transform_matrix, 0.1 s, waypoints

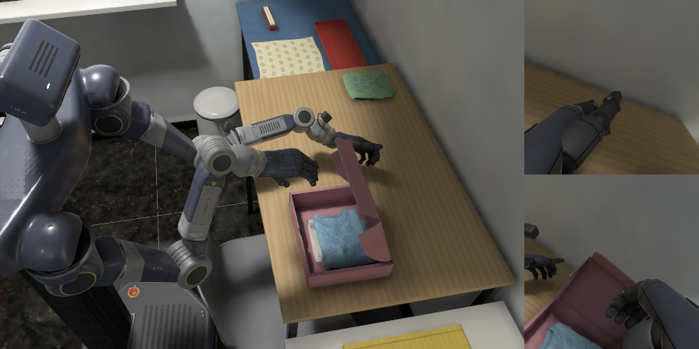R 540 52 1126, 38 7 -92, 90 18 39, 44, tips 15 17 124, 21 76 125, 4 77 126, -12 77 122, -27 79 109. L 761 221 948, 36 -80 -47, -91 -41 1, 0, tips 64 -95 80, 23 -81 105, 4 -84 111, -14 -78 105, -31 -68 91. Base. Camera 445 -641 1996, 1 63 -78, 100 -3 -1
right matrix: -0.192 0.904 0.381 0.540 0.981 0.179 0.068 0.052 -0.006 0.387 -0.922 1.126; gripper: 0.044; thumb: 0.015 0.017 0.124; index: 0.021 0.076 0.125; middle: 0.004 0.077 0.126; ring: -0.012 0.077 0.122; little: -0.027 0.079 0.109
left matrix: 0.204 -0.910 0.360 0.761 -0.427 -0.414 -0.804 0.221 0.881 0.010 -0.473 0.948; gripper: 0.000; thumb: 0.064 -0.095 0.080; index: 0.023 -0.081 0.105; middle: 0.004 -0.084 0.111; ring: -0.014 -0.078 0.105; little: -0.031 -0.068 0.091
base: 0.000 0.000 0.000

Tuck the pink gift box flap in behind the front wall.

right matrix: -0.217 0.919 0.328 0.567 0.976 0.204 0.073 0.066 0.000 0.336 -0.942 1.186; thumb: 0.015 0.018 0.124; index: 0.021 0.077 0.125; middle: 0.004 0.078 0.125; little: -0.028 0.079 0.109
left matrix: 0.197 -0.924 0.328 0.761 -0.445 -0.382 -0.810 0.202 0.874 0.013 -0.486 0.935; index: 0.023 -0.080 0.105; middle: 0.004 -0.085 0.112; ring: -0.014 -0.079 0.105; little: -0.031 -0.069 0.091
base: -0.001 0.001 0.000
